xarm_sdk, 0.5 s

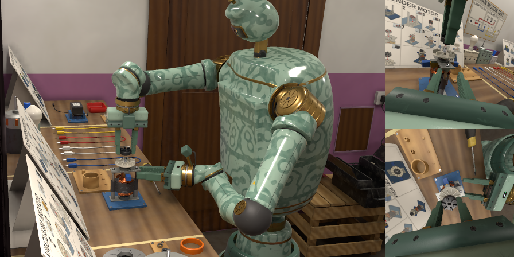R 486 -5 161, 1 0 -100, -100 10 -1, 33. L 434 -6 86, 90 -43 -5, -43 -90 -1, 36. Base. Camera 829 1399 682, -35 -89 -30, -94 34 7
right.set_servo_cartesian([485.8, -4.6, 161.0, -179.6, -0.1, -95.5])
right.set_gripper_position(252)
left.set_servo_cartesian([434.2, -5.7, 86.0, -172.6, -87.2, -32.9])
left.set_gripper_position(277)
base.move(0.0, 0.0, 0.0)

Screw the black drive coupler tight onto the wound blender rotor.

right.set_servo_cartesian([484.7, -4.7, 149.5, -179.7, 0.3, -95.5])
right.set_gripper_position(180)
left.set_servo_cartesian([444.6, -10.4, 85.8, -172.6, -87.2, -33.0])
